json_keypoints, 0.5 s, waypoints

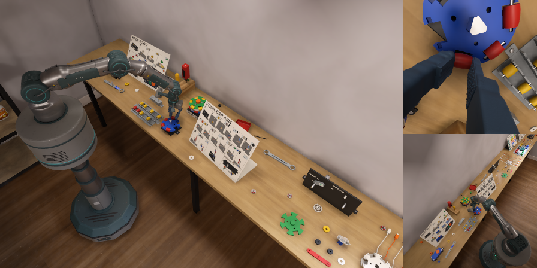R 182 -637 882, 6 15 -99, 39 90 17, 23. Base. Camera -1134 -637 2235, 64 -10 -77, -16 -99 -1
{"arm": {"points": [174.8, -656.0, 1000.6, 173.9, -656.9, 878.7, 190.9, -617.8, 885.9]}, "base": [0.0, 0.0, 0.000]}

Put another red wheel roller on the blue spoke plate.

{"arm": {"points": [174.7, -654.7, 992.7, 178.4, -645.0, 872.7, 186.5, -626.6, 876.1]}, "base": [0.1, 0.1, 0.000]}
